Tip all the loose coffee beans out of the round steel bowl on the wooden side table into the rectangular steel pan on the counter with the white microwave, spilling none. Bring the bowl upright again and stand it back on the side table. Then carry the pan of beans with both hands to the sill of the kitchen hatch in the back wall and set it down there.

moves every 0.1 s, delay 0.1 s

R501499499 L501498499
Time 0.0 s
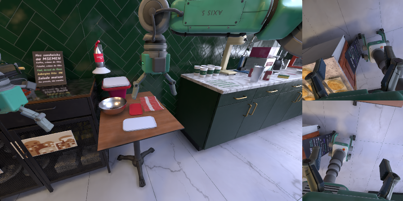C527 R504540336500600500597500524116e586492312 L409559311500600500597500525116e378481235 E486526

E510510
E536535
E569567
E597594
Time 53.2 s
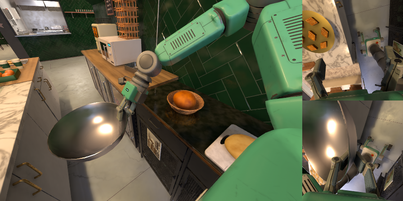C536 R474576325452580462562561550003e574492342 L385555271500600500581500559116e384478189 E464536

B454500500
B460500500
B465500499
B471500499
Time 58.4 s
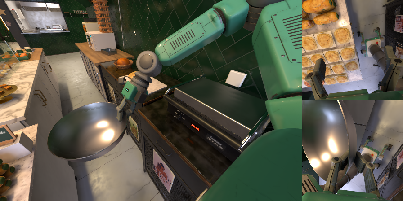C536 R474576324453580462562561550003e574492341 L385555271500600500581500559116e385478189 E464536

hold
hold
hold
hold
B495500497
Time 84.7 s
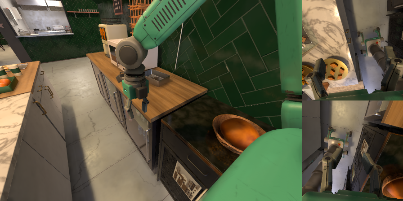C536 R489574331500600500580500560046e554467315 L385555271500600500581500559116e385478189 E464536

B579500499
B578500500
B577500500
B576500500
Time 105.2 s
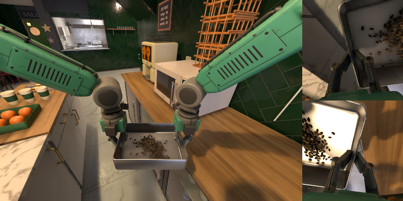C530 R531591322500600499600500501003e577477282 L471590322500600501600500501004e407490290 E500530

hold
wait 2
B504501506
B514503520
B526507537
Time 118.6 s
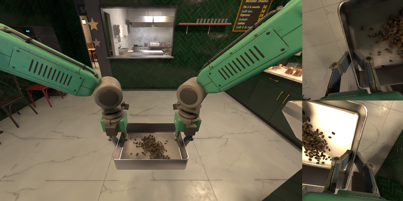C530 R531591322500600499600500501003e577477283 L471590322500600501600500500004e407490291 E500530

B572502500
B574502500
B575502500
B577503499
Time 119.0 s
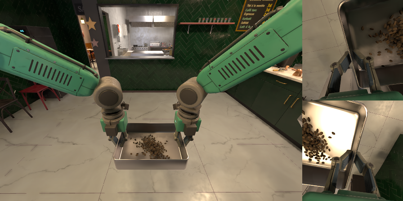C530 R531591322500600499600500501003e577477282 L471590322500600501600500501004e407490291 E500530

B578503499
B579503500
B579502500
B580502500
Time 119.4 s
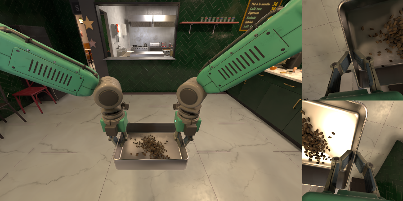C530 R531591322500600499600500501003e577476282 L471590322500600501600500500004e407490290 E500530

B581502499
B581503500
B581503500
B580503500
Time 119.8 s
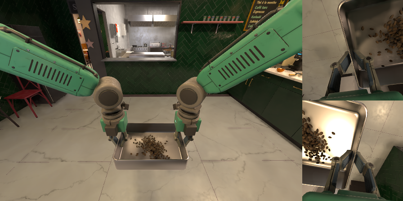C530 R531591322500600499600500501003e577476282 L471590322500600501600500501004e407490290 E500530

B579502499
B578502499
B577502500
B575503500
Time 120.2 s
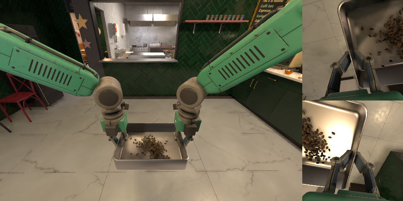C530 R531591322500600499600500501003e577476282 L471590322500600501600500500004e407490290 E500530

B574503500
B572503499
B570502499
B567502500
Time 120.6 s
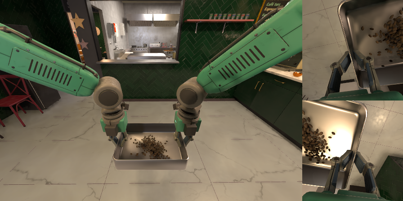C530 R531591322500600499600500501003e577476282 L471590322500600501600500500004e407490290 E500530

B565502500
B562502500
B560502500
B557502500
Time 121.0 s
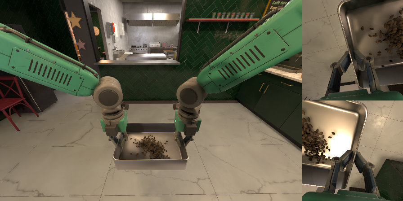C530 R531591322500600499600500501003e577476279 L471590322500600501600500501004e407490287 E500530

B554502499
B549501499
B546501500
B542501500
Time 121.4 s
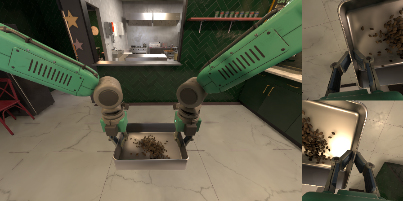C530 R531591322500600499600500501003e577476282 L471590322500600501600500500004e407490290 E500530

B539501500
B535501500
B531501500
B526501500
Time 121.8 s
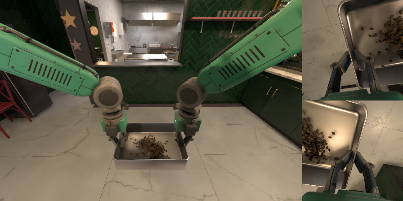C530 R531591322500600499600500501003e577476280 L471590322500600501600500501004e407490288 E500530

B522501500
B518501500
B514501500
B509500500
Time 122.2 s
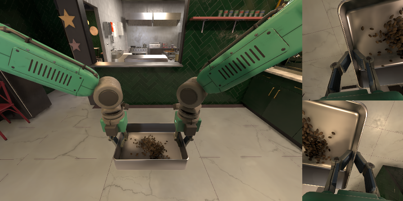C530 R531591322500600499600500501003e577476282 L471590321500600501600500501004e407490290 E500530

hold
B502500500
B504500500
B508500500
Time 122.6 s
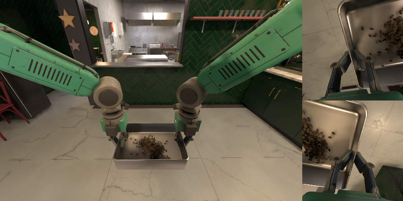C530 R531590322500600500600500501003e577476283 L471590322500600501600500501004e407490291 E500530

B513501500
B517501500
B522501500
B526501501
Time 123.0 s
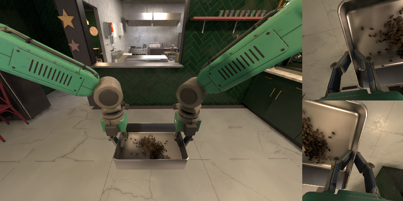C530 R531591322500600499600500501003e577477281 L471590322500600501600500501004e407490290 E500530

B531501501
B534501500
B538501500
B542501501
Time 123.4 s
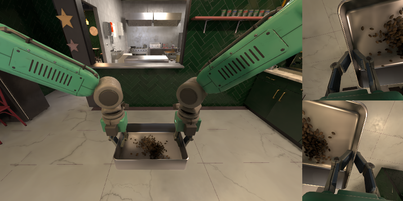C530 R531591322500600499600500501003e577477283 L471590322500600501600500500004e407490291 E500530

B546501501
B549502501
B553502500
B556502501
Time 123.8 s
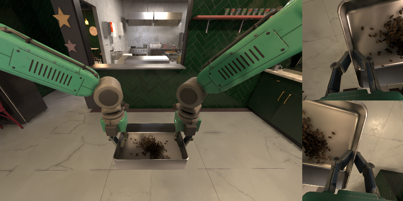C530 R531591322500600499600500501003e577477283 L471590322500600501600500501004e407490291 E500530

B559502501
B562502501
B565502501
B568503501
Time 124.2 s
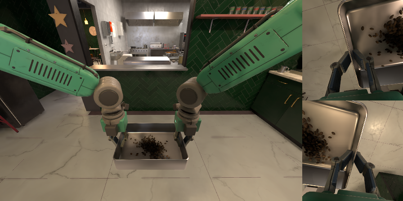C530 R531590322500600499600500501003e577477279 L471590322500600501600500501004e407490288 E500530

B570503501
B572503501
B574502501
B575502501
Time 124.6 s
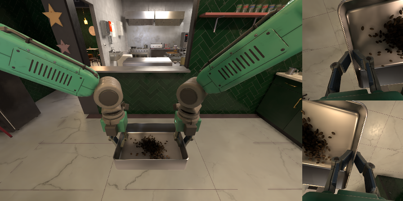C530 R531591322500600499600500501003e577477279 L471590322500600501600500501004e407490287 E500530

B577503501
B578503501
B579503501
B580503501
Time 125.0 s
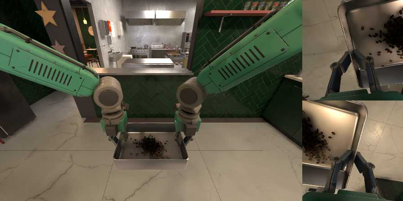C530 R531591322500600499600500501003e577477282 L471590322500600501600500501004e407490290 E500530

B581503501
B581503501
B581502502
B580503502
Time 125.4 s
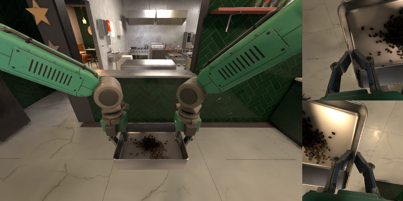C530 R531591322500600499600500501003e577476278 L471590322500600501600500501004e407490286 E500530

B579503501
B579503501
B579502501
B577503501
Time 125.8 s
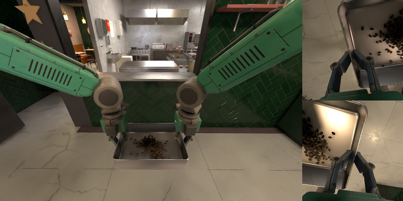C530 R531590322500600499600500501003e577476282 L471590322500600501600500501004e407490291 E500530

B576503501
B574503501
B572502501
B570502501
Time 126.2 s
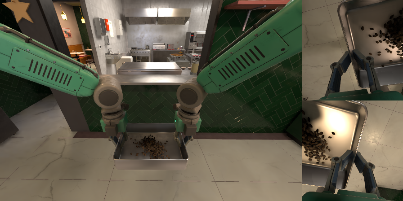C530 R531591322500600499600500501003e577476278 L471590322500600501600500501004e407490287 E500530

B568502501
B565502501
B562502501
B560502501
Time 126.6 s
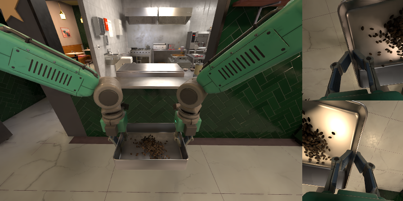C530 R531591322500600499600500501003e577476282 L471590322500600501600500501004e407490290 E500530

B557502501
B553502501
B550502501
B546502500
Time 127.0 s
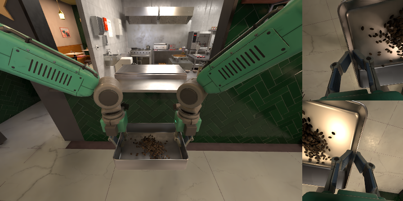C530 R531591322500600499600500501003e577476282 L471590322500600501600500501004e407490290 E500530

B543502500
B538501501
B535501501
B530501500
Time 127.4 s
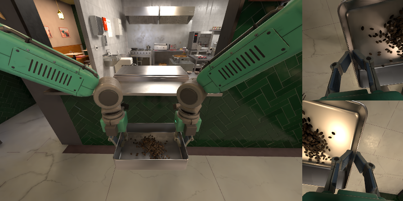C530 R531591322500600499600500501003e577476282 L471590321500600500600500501004e407490290 E500530

B527501500
B522501501
B518501501
B513500500
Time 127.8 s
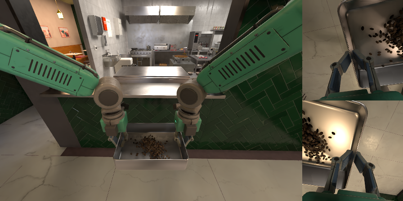C530 R531591322500600499600500501003e577476282 L471590321500600500600500501004e407490290 E500530

B509500500
B505500500
hold
hold
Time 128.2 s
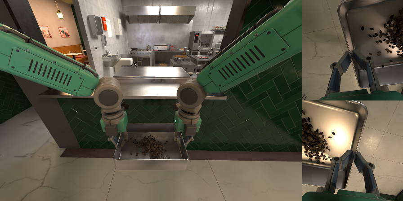C530 R531591322500600499600500501003e577476282 L471590322500600501600500501004e407490290 E500530

hold
B502500500
B506500500
B512500500
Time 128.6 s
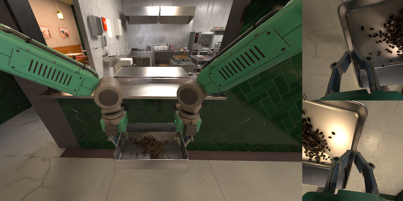C530 R531590322500600500600500501003e577476282 L471590322500600501600500501004e407490291 E500530

B519500499
B526499499
B532499499
B538499500
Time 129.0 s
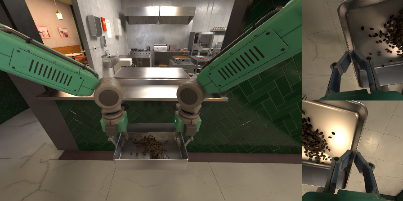C530 R531590322500600500600500501003e577477283 L471590322500600501600500501004e407490291 E500530

B544500499
B549500499
B553499499
B558499499
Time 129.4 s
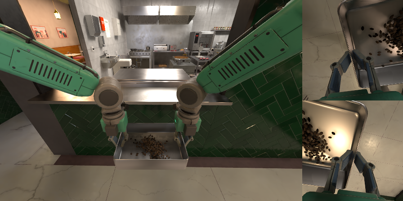C530 R531591322500600499600500501003e577477283 L471590322500600501600500501004e407490291 E500530

B563499498
B567499498
B569499498
B572499498
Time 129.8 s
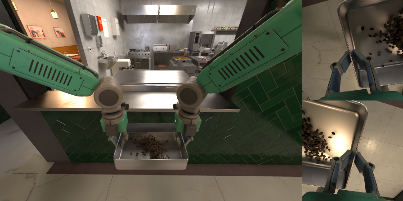C530 R531591322500600499600500501003e577477279 L471590322500600501600500501004e407490287 E500530

B575499498
B576498499
B577499499
B578499498
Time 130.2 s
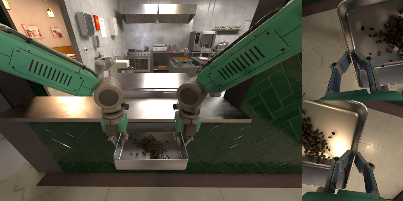C530 R531591322500600499600500501003e577476282 L471590322500600501600500501004e407490290 E500530

B579499498
B578498498
B576499498
B575499498
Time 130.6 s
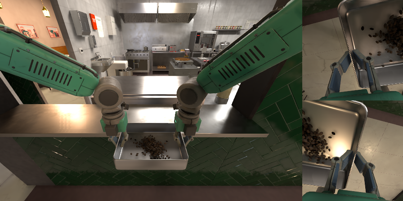C530 R531591322500600499600500501003e577476282 L471590322500600501600500501004e407490290 E500530

B573499498
B571499498
B567499499
B563499499
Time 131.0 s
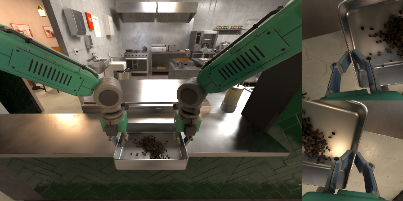C530 R531591322500600499600500501003e577476282 L471590322500600500600500501004e407490290 E500530

B560499499
B556499498
B550499499
B545499499
